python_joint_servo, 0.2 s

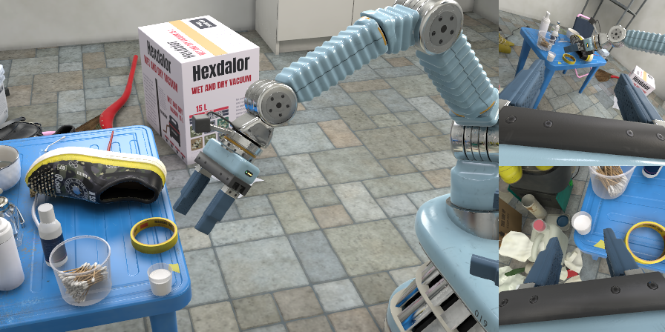R joints -35 39 -28 81 16 24 156, 712 -40 121, 65 28 -71, 39 -92 0, 56. L joints 36 -18 -2 129 75 76 75, 403 274 267, 69 -72 -7, -67 -68 30, 94. Torso joints 103. Camera 823 735 707, -22 -82 -53, -97 25 0
right.servo_j([-0.617, 0.679, -0.495, 1.422, 0.281, 0.416, 2.719])
right.gripper.move(0.056)
left.servo_j([0.631, -0.308, -0.037, 2.245, 1.310, 1.319, 1.308])
left.gripper.move(0.094)
torso.move(0.103)

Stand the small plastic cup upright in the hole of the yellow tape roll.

right.servo_j([-0.584, 0.761, -0.475, 1.347, 0.299, 0.405, 2.715])
left.servo_j([0.630, -0.308, -0.037, 2.243, 1.309, 1.320, 1.310])
